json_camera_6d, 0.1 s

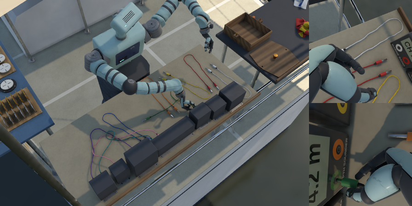R 249 29 1856, 92 37 15, -38 69 62, 9, tips 12 24 105, 13 56 106, 5 35 59. L 345 -338 1877, -17 98 -3, -67 -14 -73, 18, tips 13 -18 104, 13 -61 105, 5 -36 62. Base. Camera 1628, -3 -54 -84
{"right": {"position": [0.249, 0.029, 1.856], "rotation": [-0.126, 0.623, -0.772, -0.381, 0.688, 0.617], "gripper": 0.009, "thumb": [0.012, 0.024, 0.105], "index": [0.013, 0.056, 0.106], "middle": [0.005, 0.035, 0.059]}, "left": {"position": [0.345, -0.338, 1.877], "rotation": [0.720, 0.103, -0.686, -0.672, -0.142, -0.727], "gripper": 0.018, "thumb": [0.013, -0.018, 0.104], "index": [0.013, -0.061, 0.105], "middle": [0.005, -0.036, 0.062]}, "base": [0.000, 0.000, 0.000]}

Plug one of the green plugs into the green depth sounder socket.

{"right": {"position": [0.243, 0.021, 1.864], "rotation": [-0.086, 0.612, -0.786, -0.353, 0.719, 0.598], "gripper": 0.010, "thumb": [0.013, 0.023, 0.105], "index": [0.013, 0.055, 0.105], "middle": [0.005, 0.036, 0.061]}, "left": {"position": [0.345, -0.338, 1.877], "rotation": [0.720, 0.103, -0.687, -0.673, -0.140, -0.726], "gripper": 0.018, "thumb": [0.013, -0.018, 0.104], "index": [0.013, -0.061, 0.105], "middle": [0.005, -0.036, 0.063]}, "base": [0.000, 0.000, 0.000]}
